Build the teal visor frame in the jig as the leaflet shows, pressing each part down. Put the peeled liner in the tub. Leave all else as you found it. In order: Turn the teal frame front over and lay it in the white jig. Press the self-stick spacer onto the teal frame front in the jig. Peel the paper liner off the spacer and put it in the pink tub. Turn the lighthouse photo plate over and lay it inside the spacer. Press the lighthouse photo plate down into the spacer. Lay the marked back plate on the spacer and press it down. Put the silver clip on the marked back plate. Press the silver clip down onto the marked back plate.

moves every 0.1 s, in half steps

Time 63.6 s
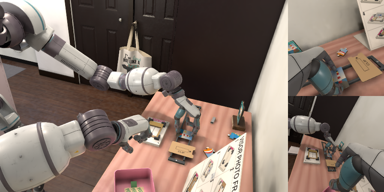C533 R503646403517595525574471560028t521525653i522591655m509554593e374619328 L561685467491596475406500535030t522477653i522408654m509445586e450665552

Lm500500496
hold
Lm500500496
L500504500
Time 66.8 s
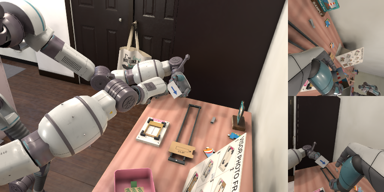C533 R521630456518578560585457530028t521525653i522591655m509554593e401626345 L548647503451474417443437553031t522477653i522407654m509445581e448667555

R532476594523510502500 L487482527475494531500
R532470594523510502500 L487478527475494531500
R530472593523510502500 L485480526475494531500
R530474593523510502500 L485482526473494530500e466532504
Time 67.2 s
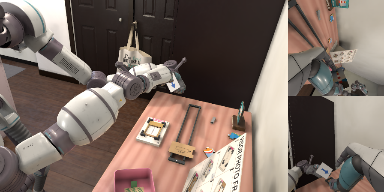C533 R527624476520568571588455517028t521525653i522591655m509554593e411633357 L546642509463450422455436562031t522477653i522407654m509445581e442674553

R531474596523510502500 L485480526474494528500e464530516
R532478594521510502500 L486480529476494529500e462532509
R531490592517508500500 L485480526476494529500e462534494
R530498583515508500500 L487482523476494529500e460532497
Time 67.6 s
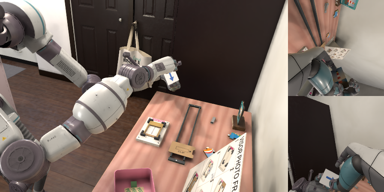C533 R534619496523558578589455506028t521525653i522591655m509554593e421641373 L543637515479431431465440572031t522477653i522407654m509445581e434681554

R525508568511506500500 L488484519478496524500e463526511
R520514553508504501500 L489488517484496519500e470522510
R516516536 L493490512488498515500e478516500
R508516523503502499500 L496492505492498510500
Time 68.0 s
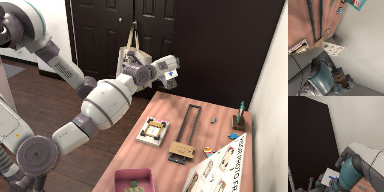C533 R537622506524554581590456502028t521525653i522591655m509554593e425647385 L542634518490421439470444577031t522477653i522407654m509445581e427686555

R505510509
hold
R500498500
L499500502
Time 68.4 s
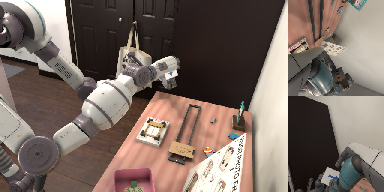C533 R538623507525553581590456501028t521525653i522591655m509554593e425649387 L542634518491421440471444578031t522477653i522407654m509445581e426686555

hold
hold
R502506505
R505512510501502498500
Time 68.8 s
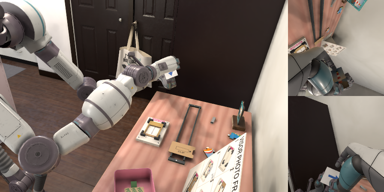C533 R538623507525553581590455501028t521525653i522591655m509554593e425649387 L542634518491421440471444578031t522477653i522407654m509445581e426686555

R507520516
R509522516501502496500
R509518514
R506516511
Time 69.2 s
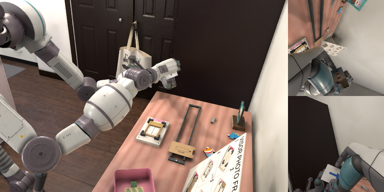C533 R540627511527552581589454500028t521525653i522591655m509554593e425653391 L542634518491421440471444578031t522477653i522407654m509445581e426686555

R503508508
R502506505
hold
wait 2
Rt500504501i500499500
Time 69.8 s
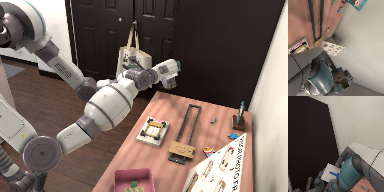C533 R540628511527552581589454500028t521525653i522591655m509554593e425653392 L542634519491421440471444578031t522477653i522407654m509445581e426686555

Rt500507501
Rt500511500
Rt500502499i500496499
Rt500503499i501493499m500500497
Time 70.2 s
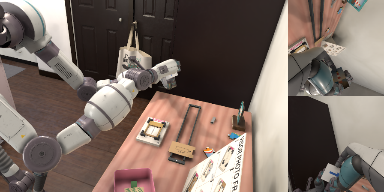C533 R540628511527552581589454500023t522529654i522591655m509554593e425653392 L542634519491421440471444578031t522477653i522407654m509445581e426686555

Ri501492499m500499496
Rt500505499m500499496
Rt500506499m500500496
R499502502t500505499m500500496
